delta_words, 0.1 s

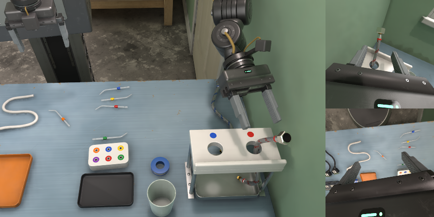R -325 513 646, 0 100 0, 98 0 18, 110. L 211 499 376, 24 29 -93, -96 -7 -27, 64. Camera 741, 0 77 63, 100 0 0

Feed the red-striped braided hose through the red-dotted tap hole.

R right 0 tipaway 0 L left 21 up 26 away 28 tipaway 0
